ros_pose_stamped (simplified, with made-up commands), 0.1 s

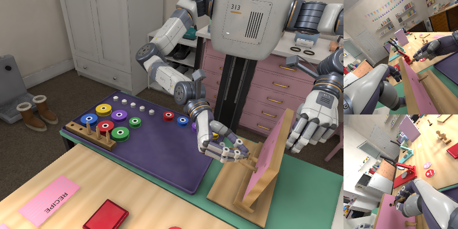R 682 131 159, 9 99 -13, 96 -12 -26, 0, tips 15 38 124, 24 55 126, 6 48 125, -10 43 56, -22 42 51. L 587 237 162, 28 -16 -95, -96 4 -29, 47, tips 15 -16 124, 24 -78 126, 7 -77 125, -10 -40 66, -21 -39 59. Base. Camera 1086 122 535, -73 -31 -60, -43 90 6
right_pose: {position: {x: 0.6817, y: 0.1311, z: 0.1589}, orientation: {x: -0.618, y: -0.430, z: -0.423, w: 0.504}}
right_gripper: {position: 0.0000}
right_thumb: {thumb_x: 0.0151, thumb_y: 0.0379, thumb_z: 0.1240}
right_index: {index_x: 0.0240, index_y: 0.0547, index_z: 0.1256}
right_middle: {middle_x: 0.0059, middle_y: 0.0477, middle_z: 0.1250}
right_ring: {ring_x: -0.0100, ring_y: 0.0427, ring_z: 0.0558}
right_little: {little_x: -0.0219, little_y: 0.0417, little_z: 0.0505}
left_pose: {position: {x: 0.5873, y: 0.2368, z: 0.1624}, orientation: {x: -0.674, y: 0.720, z: -0.154, w: 0.049}}
left_gripper: {position: 0.0467}
left_thumb: {thumb_x: 0.0149, thumb_y: -0.0161, thumb_z: 0.1242}
left_index: {index_x: 0.0241, index_y: -0.0780, index_z: 0.1259}
left_middle: {middle_x: 0.0068, middle_y: -0.0774, middle_z: 0.1248}
left_ring: {ring_x: -0.0099, ring_y: -0.0402, ring_z: 0.0659}
left_little: {little_x: -0.0213, little_y: -0.0390, little_z: 0.0592}
base: {forward: 0.0000, left: 0.0000, turn_left: 0.000}

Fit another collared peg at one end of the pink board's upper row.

right_pose: {position: {x: 0.6814, y: 0.1340, z: 0.1591}, orientation: {x: -0.618, y: -0.424, z: -0.432, w: 0.502}}
right_gripper: {position: 0.0003}
right_thumb: {thumb_x: 0.0169, thumb_y: 0.0450, thumb_z: 0.1220}
right_index: {index_x: 0.0230, index_y: 0.0487, index_z: 0.1236}
right_middle: {middle_x: 0.0060, middle_y: 0.0475, middle_z: 0.1250}
right_ring: {ring_x: -0.0101, ring_y: 0.0429, ring_z: 0.0557}
right_little: {little_x: -0.0215, little_y: 0.0417, little_z: 0.0504}
left_pose: {position: {x: 0.5871, y: 0.2364, z: 0.1624}, orientation: {x: -0.674, y: 0.721, z: -0.154, w: 0.049}}
left_gripper: {position: 0.0461}
left_thumb: {thumb_x: 0.0151, thumb_y: -0.0154, thumb_z: 0.1246}
left_index: {index_x: 0.0241, index_y: -0.0770, index_z: 0.1259}
left_middle: {middle_x: 0.0069, middle_y: -0.0773, middle_z: 0.1248}
left_ring: {ring_x: -0.0099, ring_y: -0.0398, ring_z: 0.0662}
left_little: {little_x: -0.0211, little_y: -0.0391, little_z: 0.0585}
base: {forward: 0.0000, left: 0.0002, turn_left: 0.000}
